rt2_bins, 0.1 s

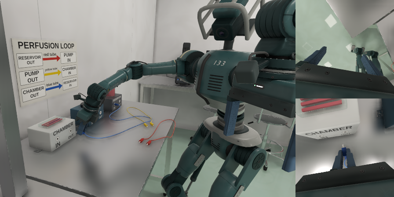R 639 -181 61, 31 -23 -92, -58 -81 1, 12. L 380 447 294, 0 0 -100, 0 -100 0, 110. Base. Camera 684 646 454, -39 -88 -27, -92 39 5

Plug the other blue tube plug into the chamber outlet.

0 130 127 127 127 128 125 254 128 128 128 128 128 128 0 128 128 128
